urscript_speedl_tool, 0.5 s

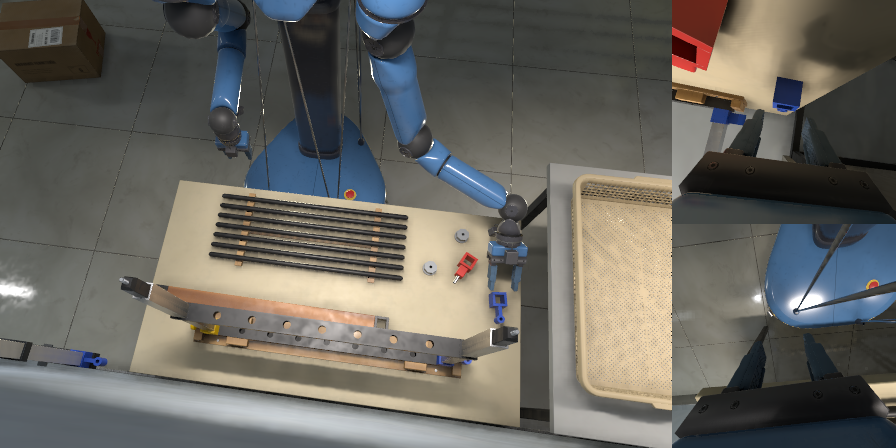R -331 1378 730, 1 100 7, 100 -1 -5, 54. L 447 1337 290, -4 57 -82, 100 0 -4, 55. Base. Camera 2010, -1 94 33, 100 2 0

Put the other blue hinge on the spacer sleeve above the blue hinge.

speedl(in_tool([0.000, 0.000, 0.000, 0.00, 0.00, 0.00]), a=5) # right
rq_move(109) # right
speedl(in_tool([0.017, 0.001, 0.044, -0.02, -0.01, 0.00]), a=5) # left
rq_move(107) # left
set_base([0.000, 0.000, 0.000])
